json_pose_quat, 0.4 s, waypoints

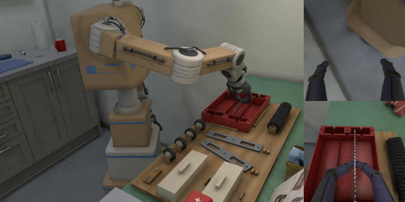R 524 -97 902, 30 49 -82, 84 -54 -1, 0, tips 0 -7 145, 0 6 146. L 47 333 463, 9 0 -100, -76 -65 -6, 126, tips 0 75 146, 0 -74 147. Base. Camera 293 -1115 1409, -14 89 -43, 99 11 -9
{"right": {"position": [0.524, -0.097, 0.902], "rotation": [0.147, -0.836, -0.459, -0.263], "gripper": 0.000, "thumb": [0.000, -0.007, 0.145], "index": [0.000, 0.006, 0.146]}, "left": {"position": [0.047, 0.333, 0.463], "rotation": [0.018, -0.906, 0.420, -0.039], "gripper": 0.126, "thumb": [0.000, 0.075, 0.146], "index": [0.000, -0.074, 0.147]}, "base": [0.000, 0.000, 0.000]}

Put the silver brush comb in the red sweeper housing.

{"right": {"position": [0.525, -0.097, 0.878], "thumb": [0.000, 0.015, 0.132], "index": [0.000, -0.027, 0.124]}, "left": {"position": [0.047, 0.332, 0.464]}}
